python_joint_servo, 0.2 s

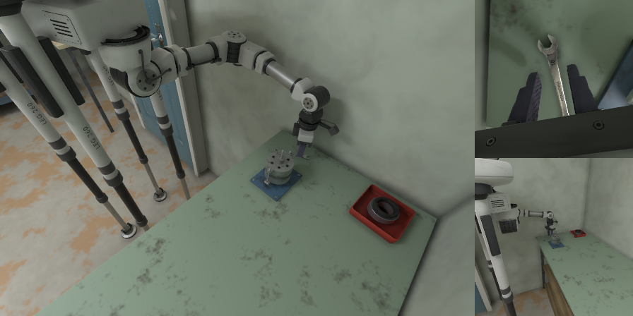R joints -74 88 98 98 95 82 -35, 715 226 34, 2 2 -100, 18 -98 -2, 32. Torso joints 647. Base. Camera 751 -406 624, -29 61 -74, 90 44 1
arm.servo_j([-1.294, 1.532, 1.715, 1.711, 1.656, 1.426, -0.607])
arm.gripper.move(0.032)
torso.move(0.647)
base.move(0.000, 0.000, 0.000)

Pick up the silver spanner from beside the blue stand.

arm.servo_j([-1.297, 1.526, 1.711, 1.710, 1.653, 1.432, -0.593])
torso.move(0.643)
